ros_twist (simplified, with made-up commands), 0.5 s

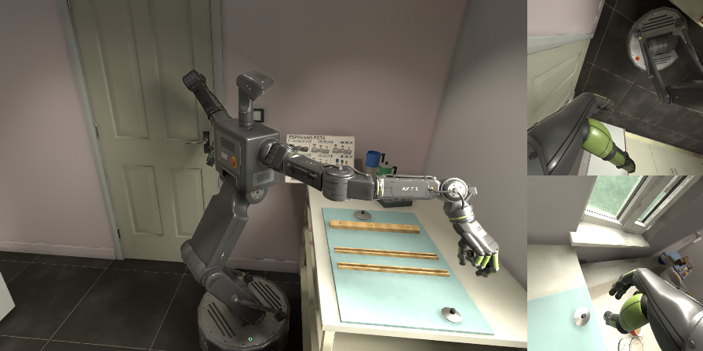R 211 -865 213, 1 1 -100, 1 -100 -1, 29, tips 15 24 124, 23 69 125, 7 69 125, -10 40 66, -22 39 60. L 20 377 163, -88 -37 -30, -21 -26 94, 96, tips 15 12 123, 21 -106 124, 4 -106 125, -13 -107 122, -28 -104 102. Base. Camera -648 -1074 785, 53 74 -42, 82 -57 2

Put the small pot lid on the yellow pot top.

right_twist: {linear: {x: 0.002, y: 0.000, z: -0.001}, angular: {x: 0.00, y: 0.00, z: 0.00}}
right_gripper: {position: 0.029}
right_thumb: {thumb_x: 0.000, thumb_y: 0.000, thumb_z: 0.000}
right_index: {index_x: 0.000, index_y: 0.000, index_z: 0.000}
right_middle: {middle_x: 0.000, middle_y: 0.000, middle_z: 0.000}
right_ring: {ring_x: 0.000, ring_y: 0.000, ring_z: 0.000}
right_little: {little_x: 0.000, little_y: 0.000, little_z: 0.000}
left_twist: {linear: {x: 0.002, y: 0.000, z: 0.000}, angular: {x: -0.01, y: 0.01, z: 0.00}}
left_gripper: {position: 0.096}
left_thumb: {thumb_x: 0.000, thumb_y: 0.000, thumb_z: 0.000}
left_index: {index_x: 0.000, index_y: 0.000, index_z: 0.000}
left_middle: {middle_x: 0.000, middle_y: 0.000, middle_z: 0.000}
left_ring: {ring_x: 0.000, ring_y: 0.000, ring_z: 0.000}
left_little: {little_x: 0.000, little_y: 0.000, little_z: 0.000}
cmd_vel: {linear: {x: 0.002, y: 0.002}, angular: {z: 0.003}}
